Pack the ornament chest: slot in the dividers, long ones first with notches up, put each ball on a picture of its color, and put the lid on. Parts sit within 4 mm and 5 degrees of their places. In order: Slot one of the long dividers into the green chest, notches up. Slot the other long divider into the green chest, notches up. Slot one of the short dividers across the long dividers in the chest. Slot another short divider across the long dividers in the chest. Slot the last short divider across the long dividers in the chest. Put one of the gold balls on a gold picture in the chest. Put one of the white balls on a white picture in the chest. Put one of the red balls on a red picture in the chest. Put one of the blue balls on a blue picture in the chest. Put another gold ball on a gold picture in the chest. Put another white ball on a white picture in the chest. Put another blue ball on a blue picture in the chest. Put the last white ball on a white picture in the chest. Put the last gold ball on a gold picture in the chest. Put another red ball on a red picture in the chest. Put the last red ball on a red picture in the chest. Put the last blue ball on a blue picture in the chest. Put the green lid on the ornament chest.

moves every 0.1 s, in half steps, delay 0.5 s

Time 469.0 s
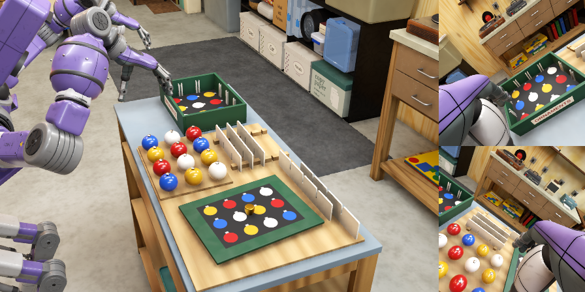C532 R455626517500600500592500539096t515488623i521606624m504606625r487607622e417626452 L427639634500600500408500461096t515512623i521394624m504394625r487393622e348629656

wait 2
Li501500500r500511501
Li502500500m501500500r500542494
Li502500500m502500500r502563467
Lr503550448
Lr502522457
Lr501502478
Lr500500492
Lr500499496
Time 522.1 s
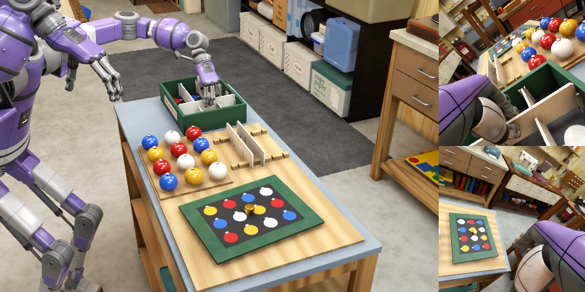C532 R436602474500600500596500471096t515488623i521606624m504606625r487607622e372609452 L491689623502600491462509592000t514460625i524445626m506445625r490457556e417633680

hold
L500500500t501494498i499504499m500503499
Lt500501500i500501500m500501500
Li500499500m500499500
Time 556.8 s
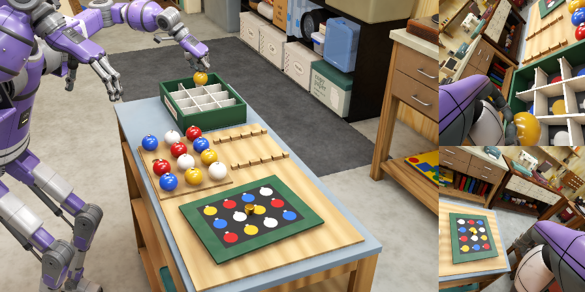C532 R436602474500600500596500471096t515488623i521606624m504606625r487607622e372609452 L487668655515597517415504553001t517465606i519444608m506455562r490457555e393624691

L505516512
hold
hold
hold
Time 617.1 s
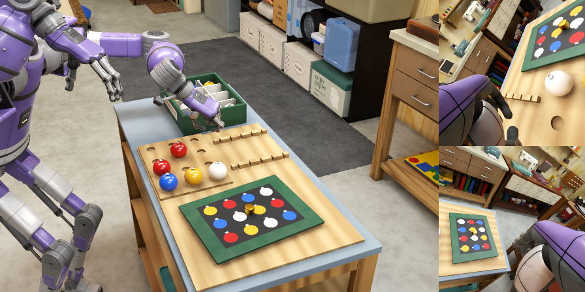C532 R436602474500600500596500471096t515488623i521606624m504606625r487607622e372609452 L496676545512597522407503537006t518468606i518438608m506457574r490460566e450634620

L507520469
L503514488
hold
L500500500
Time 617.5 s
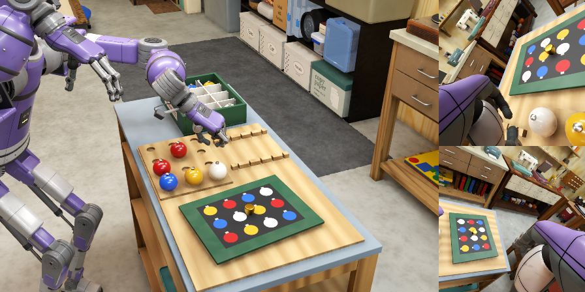C532 R436602474500600500596500471096t515488623i521606624m504606625r487607622e372609452 L498677529513597521408503540006t518468606i518438608m506457574r490460566e449633601

hold
L502502501
L502514504
L505528508
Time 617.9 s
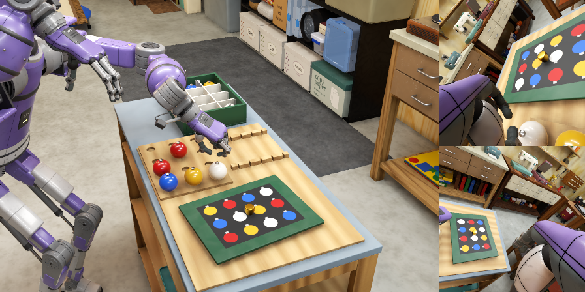C532 R436602474500600500596500471096t515488623i521606624m504606625r487607622e372609452 L499679525514597521409504541006t518468606i518438608m506457574r490460566e448635598

L507536509
L508534510
L505530508
L504524505
L502512504
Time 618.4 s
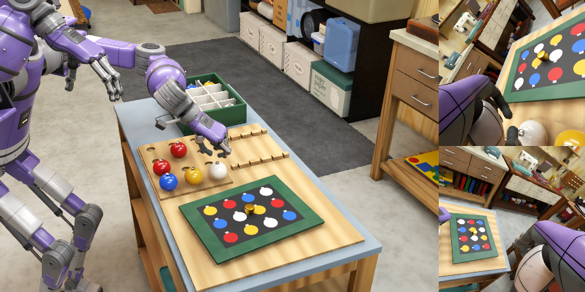C532 R436602474500600500596500471096t515488623i521606624m504606625r487607622e372609452 L500682525514597521409504541006t518468606i518438608m506457574r490460566e448636598

hold
hold
L500502500
hold
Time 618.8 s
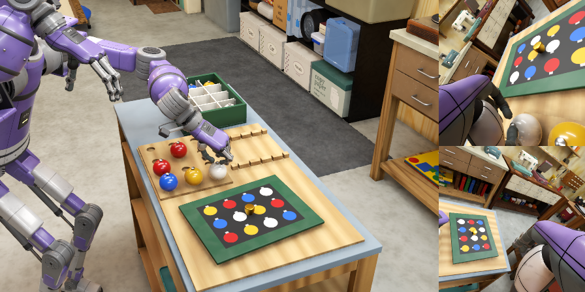C532 R436602474500600500596500471096t515488623i521606624m504606625r487607622e372609452 L501689527514597521409504541005t518468606i518438608m506457574r490460566e448640599

Lt500500501
Lt500495501i501506500
hold
Lt500496500i501506499
Lt500503500i500505500
Lt500501499i500502499
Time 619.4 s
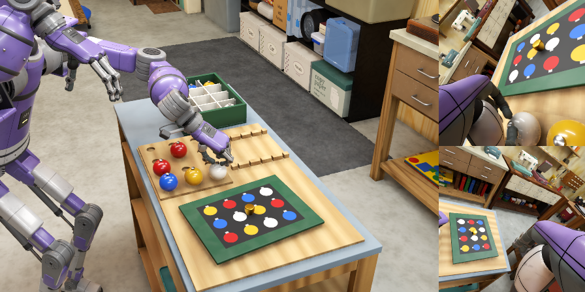C532 R436602474500600500596500471096t515488623i521606624m504606625r487607622e372609452 L501689527514597521409504541005t518468606i518438608m506457574r490460566e448640599

Lt500498498i500503498m500500498r500500498
L500500500m500500497r500500497
L500490500t501495498i501503499m500500497
L500474500i501504498m500500497r500500497
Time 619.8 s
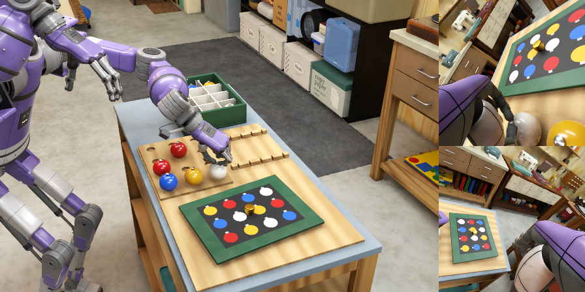C532 R436602474500600500596500471096t515488623i521606624m504606625r487607622e372609452 L501689527514597520409504541000t517465607i519443608m506457574r490460566e448640599

L500452500t501494498i501505498m500500497r500500497
L499434509m500500497e508462507
L497416521m500500497r500499497e509452524
L492424549
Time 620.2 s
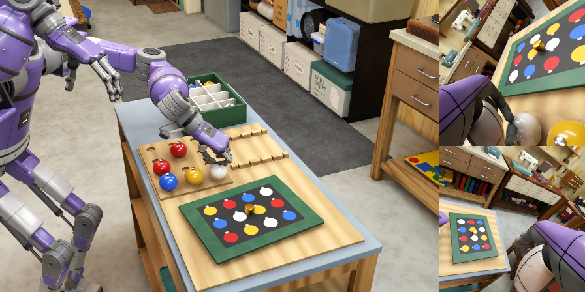C532 R436602474500600500596500471096t515488623i521606624m504606625r487607622e372609452 L501688527514597521409504541000t518466606i519444608m506457572r490459563e448640599

L486450582t500495497i501506497m500500497r500499497
L483480606
L484494616e497500615
L483500615m500499498r500499499e488500614
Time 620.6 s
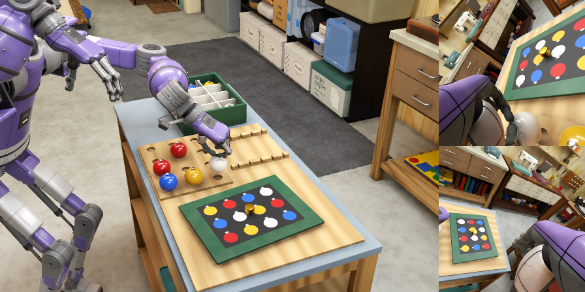C532 R436602474500600500596500471096t515488623i521606624m504606625r487607622e372609452 L501675529514597521409504541000t518465606i519444608m507457568r490459560e449633602

L483500615e479498613
L482502617
L481502614
L483502615501498503500
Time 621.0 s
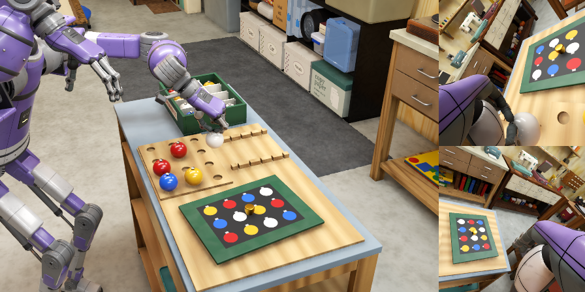C532 R437602474500600500596500471096t515488623i521606624m504606625r487607622e372609452 L498668546514597520409505541000t518465606i519444608m507457565r490458557e450631622

L483500615
L484500614
L481500614e429490595
L481500614e423486587
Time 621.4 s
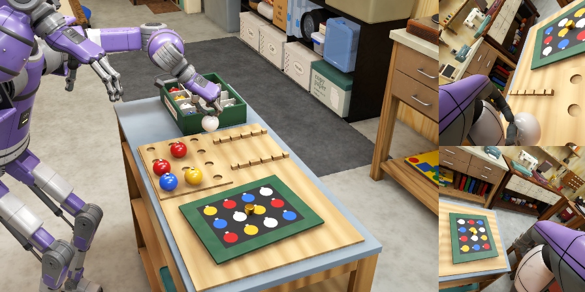C532 R436602474500600500596500471096t515488623i521606624m504606625r487607622e372609452 L495668570514597520409505541000t518465606i519444608m507456563r490457556e444631646

L481500614499500502500
L483500615
L484502614
L484500614
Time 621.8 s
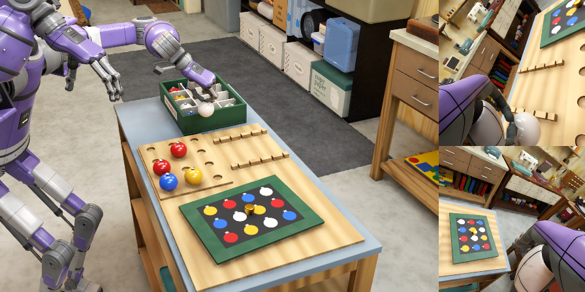C532 R437602474500600500596500471096t515488623i521606624m504606625r487607622e372609452 L490668597513597520409504541000t518465606i519444608m507456563r490457556e432631666

L483500611
L485502600
L486508587
L491514567e453496516
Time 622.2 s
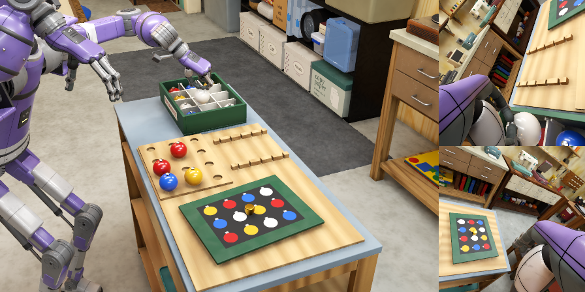C532 R436602474500600500596500471096t515488623i521606624m504606625r487607622e372609452 L487668618513597520409504541000t518465606i519444608m507456563r490457556e413628682

L494522545e471502510
L497520521
L499510509
hold
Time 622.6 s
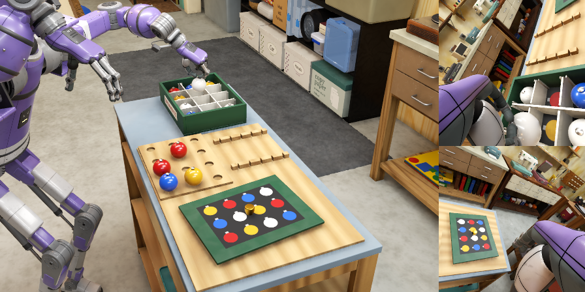C532 R436602474500600500596500471096t515488623i521606624m504606625r487607622e372609452 L484669640513597520409504541000t518465606i519444608m507456563r490457556e397624690

hold
hold
L500526500501500503500
L500550500504500505500
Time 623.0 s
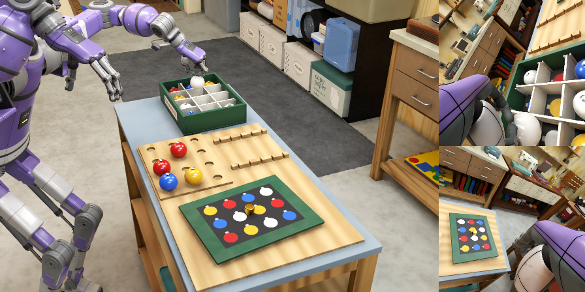C532 R436602474500600500596500471096t515488623i521606624m504606625r487607622e372609452 L482672648513597520409504541000t518465606i519444608m507456563r490457556e392624691

L498562499
L498556499
L500546500
L500534500
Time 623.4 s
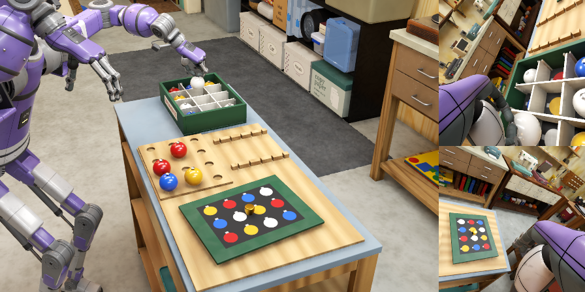C532 R436602474500600500596500471096t515488623i521606624m504606625r487607622e372609452 L482674649512597520409503541000t518465606i519444608m507456563r490457556e393625691

L500524500
L500514500
L501506498
hold
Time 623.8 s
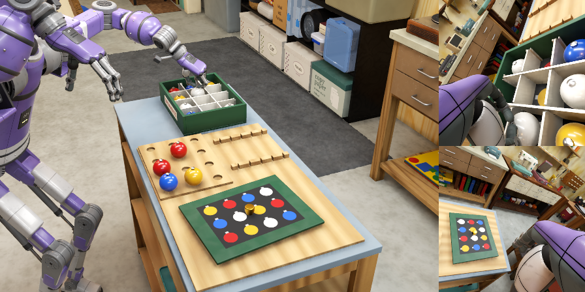C532 R436602474500600500596500471096t515488623i521606624m504606625r487607622e372609452 L482686649511597522409501541000t518465606i519444608m507456563r490457556e395625690

hold
hold
L499502502499500502500t500497499i500503498
L499500502501502503500t500500501i500501500
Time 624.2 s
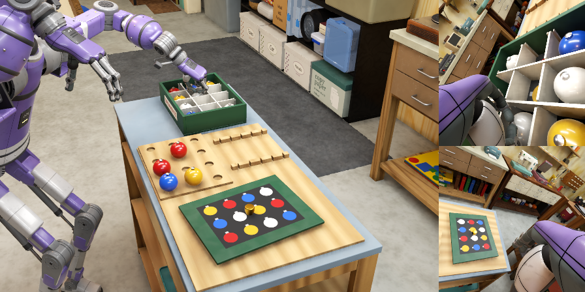C532 R436602474500600500596500471096t515488623i521606624m504606625r487607622e372609452 L482689648511597522409501541000t518465606i519444608m507456563r490457556e395626690

L499498502501504503500t500501500i500499500
L500498500500504500500t500502500i500498500
Lt500503500i500497500
Li499495500m500501504r500501504
Lt500501500m500500506r500502506
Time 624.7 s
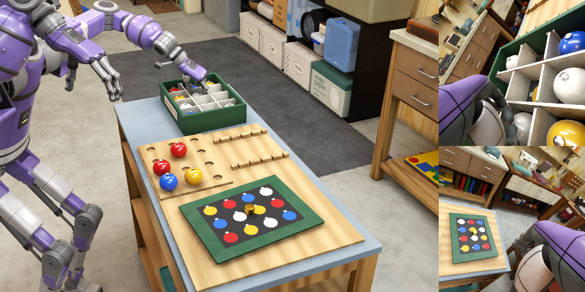C532 R436602474500600500596500471096t515488623i521606624m504606625r487607622e372609452 L482689648510597521409501541001t518466606i519444608m507456563r490457556e395626690

Lt500499500m500500506r500502507
L500494500t500499500m500500506r500501505
L500474500m500500502r500500504
L501450494m500500502r500500502
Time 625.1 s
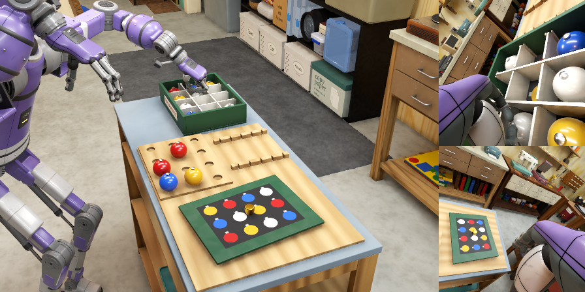C532 R436602474500600500596500471096t515488623i521606624m504606625r487607622e372609452 L482689649510597521410500543004t517468606i519442608m507456563r490457556e395626690

L502438466m500500502
L500444433
L501466405m500500502
L501486389
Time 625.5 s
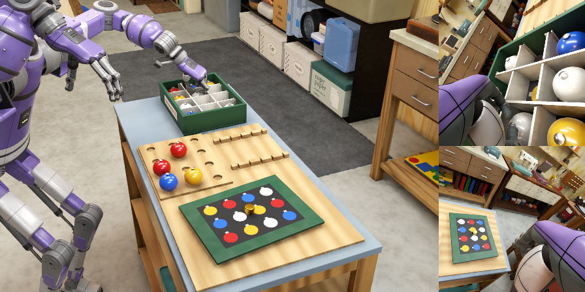C532 R436602474500600500596500471096t515488623i521606624m504606625r487607622e372609452 L482688649510597521410500543005t517468606i518438608m507457571r490460564e395625690

L501498384
L501500382e586518453
L501500384e588512443
L501498382499500497500e586514433
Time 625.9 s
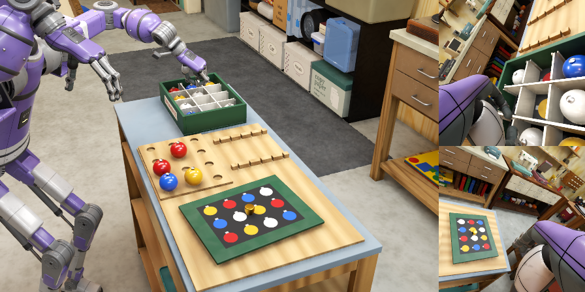C532 R436602474500600500596500471096t515488623i521606624m504606625r487607622e372609452 L482676639511597521410501543005t517468606i518438608m507457573r490460566e401626688

L500500386e583514423
L498500385e580512417
L499502383500498500500e578514404
L501500384499498497500e567512403
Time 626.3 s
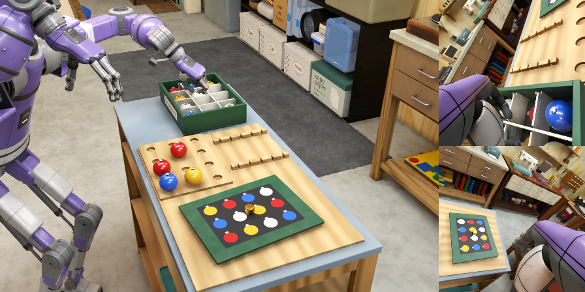C532 R436602475500600500596500471096t515488623i521606624m504606625r487607622e372609452 L482676611510597521410500543005t517468606i518438608m507457574r490460566e419630678

L501498382e560508396
L501500382e551508395
L499500383e542504390
L500500386e532504391
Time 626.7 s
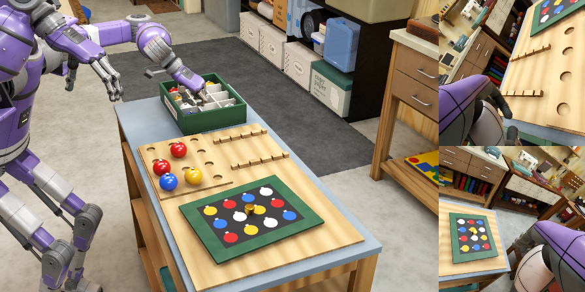C532 R437603474500600500596500471096t515488623i521606624m504606625r487607622e372609452 L482676590511597521409501542005t517468606i518438608m507457574r490460566e436633661

L500500386499500497500e523502390
L500500386e514502390
L499498383e506496387
L501500389e498496394
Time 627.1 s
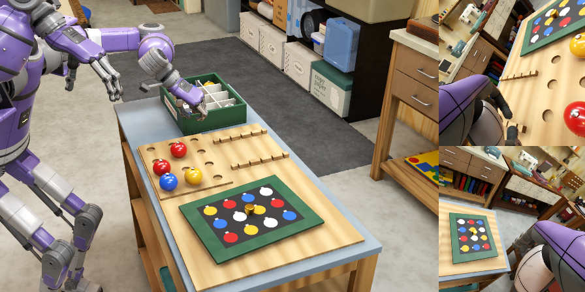C532 R436602474500600500596500471096t515488623i521606624m504606625r487607622e372609452 L482676565512597521409502541005t517468606i518438608m507457574r490460566e447634638

L500504402499498497500e491498406
L500508418e487500420
L501514443498500499500
L502520466
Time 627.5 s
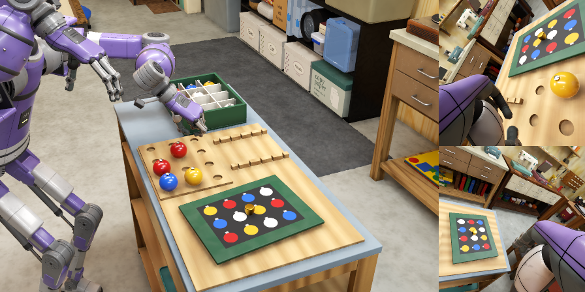C532 R436602474500600500596500471096t515488623i521606624m504606625r487607622e372609452 L482676538512597521409503541005t517468606i518438608m507457574r490460566e450634614

L500516484
hold
hold
hold
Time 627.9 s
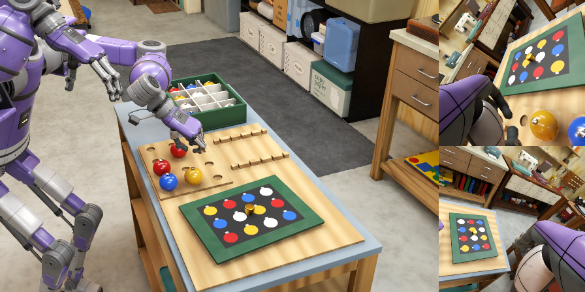C532 R436602474500600500596500471096t515488623i521606624m504606625r487607622e372609452 L482677522513597522409503540005t517468606i518438608m507457574r490460566e448634596

hold
hold
hold
hold
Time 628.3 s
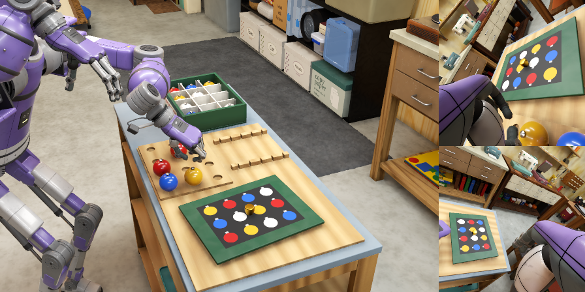C532 R436602474500600500596500471096t515488623i521606624m504606625r487607622e372609452 L482679518513597521409504541005t517468606i518438608m507457574r490460566e447635594

L502514504
L505530508
L506538510
L504536509501500498500
L503530507
L502522504
L502514504
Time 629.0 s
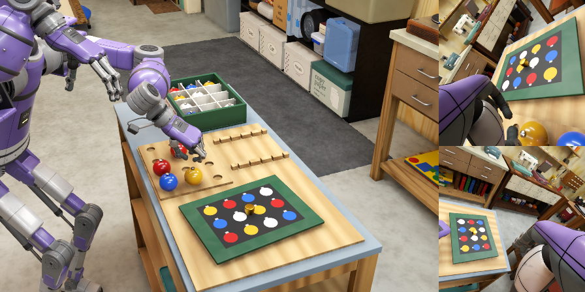C532 R436602474500600500596500471096t515488623i521606624m504606625r487607622e372609452 L483681519513597521409504541005t517468606i518438608m507457574r490460566e447637595

hold
hold
hold
Lt500496501i501505500
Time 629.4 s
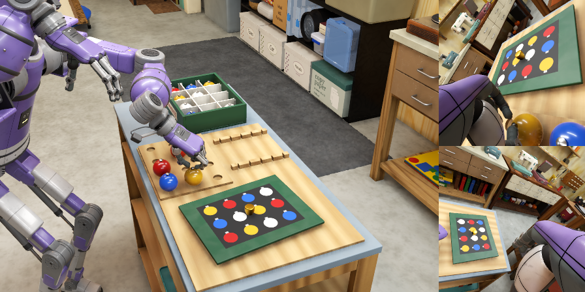C532 R436602474500600500596500471096t515488623i521606624m504606625r487607622e372609452 L484688521514597521409504541005t517468606i518438608m507457574r490460566e447641596

hold
Lt500496500i501506499
Lt500502500i500505500
Lt500501499i500501499
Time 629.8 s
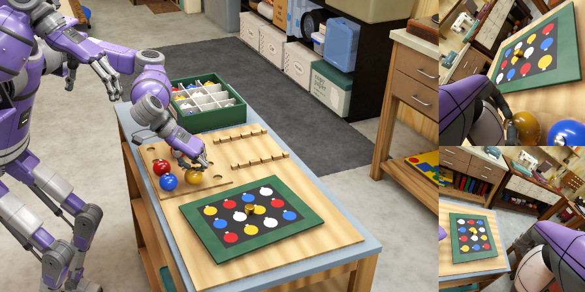C532 R436602474500600500596500471096t515488623i521606624m504606625r487607622e372609452 L484689521514597521409504541005t517467606i518438608m507457574r490460566e447641596

Lt500498498i500502498m500500498r500500499
L500500500m500500497r500500497
L500490500t500496499i500503499m500500497
L500472500m500500497r500500497
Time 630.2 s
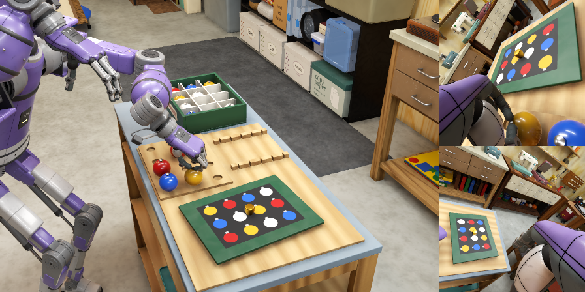C532 R436602474500600500596500471096t515488623i521606624m504606625r487607622e372609452 L484688521514597521409504541001t517466606i519444608m507457574r490460566e447641596

L500452500t501496499i501504499m500500497r500500497e504472500
L500432507t501495498i501505498m500500497e507460509
L501416522m500500497r500499497e509456520
L502426548i501505498m500500497e512466547
